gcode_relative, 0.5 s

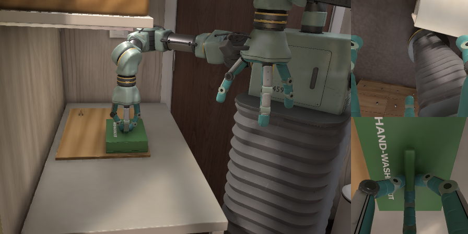R 320 -461 66, 0 0 -100, -28 96 0, 12, tips 0 -13 146, 13 8 146, -12 7 146. L 453 25 293, 0 0 -100, 0 -100 0, 142, tips 0 82 147, 71 -41 147, -71 -41 147. Base. Camera 1067 247 488, -78 -53 -34, -58 81 6

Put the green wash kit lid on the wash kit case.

T1 G91 G1 X-0.2 Y0.4 Z3.4 A0.0 B0.0 C0.0 S0.3
T2 G91 G1 X-0.8 Y0.6 Z0.3
